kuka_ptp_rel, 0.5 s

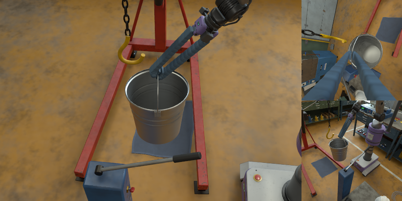R joints 8 20 129 125 11 -52, 777 -47 1081, 61 7 -79, -77 -17 -61, 0. Torso joints 216. Camera 643 1008 2198, 10 -63 -77, -99 -13 -3

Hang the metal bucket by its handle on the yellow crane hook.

PTP_REL {A1 0.09, A2 -2.28, A3 -1.97, A4 -23.92, A5 -1.66, A6 24.17}
